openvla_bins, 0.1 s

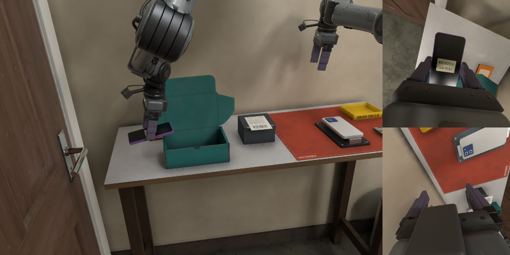R 500 -253 1210, -4 88 48, -8 48 -88, 94. L -141 9 1020, -18 88 44, -25 -47 85, 70. Base. Camera 565, -7 -90 -43

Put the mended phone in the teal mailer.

128 128 128 128 128 128 255 146 126 131 126 130 133 177 128 128 128
